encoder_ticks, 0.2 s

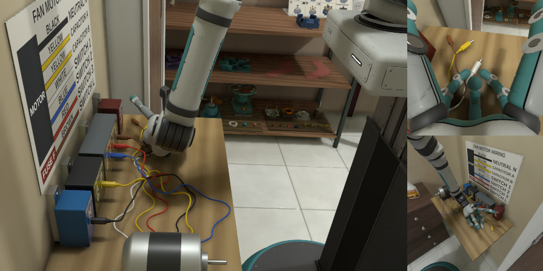R joints -24 69 93 114 -62 125, 555 2 17, 15 -82 -56, -66 34 -67, 89, tips 0 -119 127, 112 -36 129, 11 14 146, 12 -17 93, -18 -6 147. Torso joints 863. Base. Camera 492 847 556, -4 -85 -53, -100 1 7
1773,2838,3111,3344,1347,3471,89,0,-119,127,112,-36,129,11,14,146,12,-17,93,-18,-6,147,863,0,0,2048

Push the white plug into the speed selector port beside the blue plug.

1792,2859,3044,3432,1303,3442,89,0,-119,127,112,-36,129,11,14,146,12,-17,93,-18,-5,147,863,0,0,2048
